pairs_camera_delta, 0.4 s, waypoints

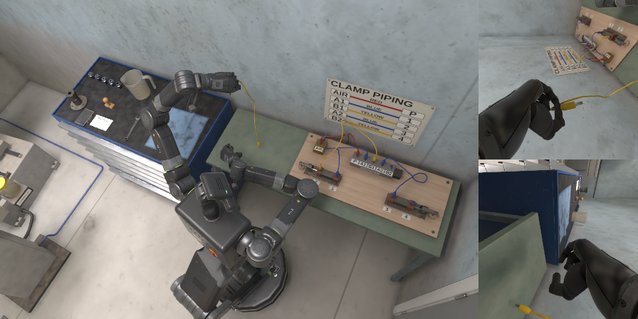R -25 -40 1718, 39 -39 84, -92 -25 31, 12, tips 17 28 106, 18 66 108, 7 43 74, -10 41 66, -22 39 59. L -23 -305 1379, 39 -36 85, -92 -26 31, 0, tips 18 -38 106, 20 -52 108, 7 -45 63, -10 -43 55, -22 -42 51. Base. Camera 1594, -16 -46 -87

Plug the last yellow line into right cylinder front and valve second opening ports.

R: position x=+0 y=+0 z=+0 grip=+1 thumb thumb_x=+0 thumb_y=+0 thumb_z=+0 index index_x=+0 index_y=+0 index_z=+0 middle middle_x=+0 middle_y=+0 middle_z=+0 ring ring_x=+0 ring_y=+0 ring_z=+0 little little_x=+0 little_y=+0 little_z=+0 | L: position x=+0 y=+0 z=+0 thumb thumb_x=+1 thumb_y=-11 thumb_z=-6 index index_x=+2 index_y=+11 index_z=-8 middle middle_x=+0 middle_y=+0 middle_z=+0 ring ring_x=+0 ring_y=+0 ring_z=+0 little little_x=+1 little_y=+1 little_z=+0 | base forward=+0 left=+0 turn_left=+0.0
